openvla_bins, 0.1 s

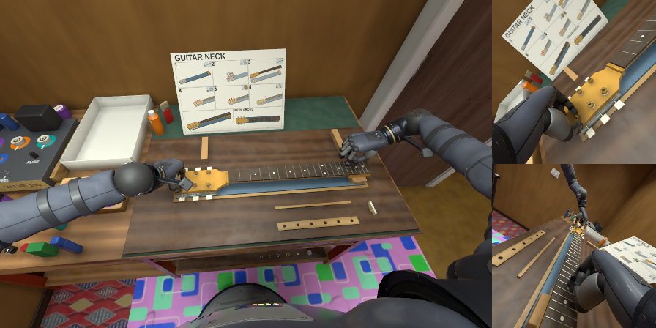R 326 4 692, -32 65 69, -94 -14 -30, 0, tips 21 44 80, 19 40 121, 6 43 75, -10 40 66, -22 39 60. L -203 65 657, 0 59 81, -14 80 -58, 8, tips 15 -30 124, 15 -62 125, 6 -43 69, -10 -41 61, -22 -40 56. Base. Head -9 54. Camera 1493, 0 -59 -81

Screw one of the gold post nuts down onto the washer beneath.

128 128 128 128 128 128 1 128 128 128 128 128 128 128 128 128 128 128 128 128 128 128 128 128 128 128 103 94 18 128 127 128 128 131 128 128 128 130 128 128 130 128 128 130 128 128 128 128 128
